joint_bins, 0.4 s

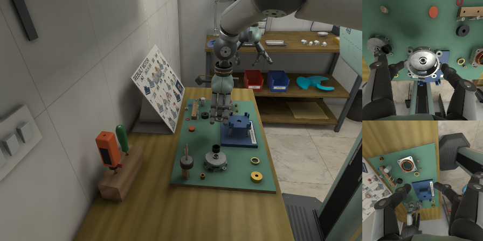R joints 127 58 -125 130 -66 15 -17, 419 -234 1080, 1 18 -98, -100 5 0, 48, tips 0 -34 145, 23 100 132, 0 32 146, -23 100 132. L joints 105 12 -117 97 -64 12 -97, 508 31 991, 0 -1 -100, -2 -100 1, 75, tips 0 48 145, 23 -84 143, 0 -45 147, -23 -79 145. Torso joints 823. Base. Camera 489 771 1459, 19 -79 -58, -98 -20 -4

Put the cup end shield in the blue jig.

128 127 128 128 128 128 128 98 128 128 128 128 128 128 128 128 128 128 128 128 123 122 137 164 127 108 185 122 128 128 128 128 128 128 128 128 128 128 128 128 128 128 128 128
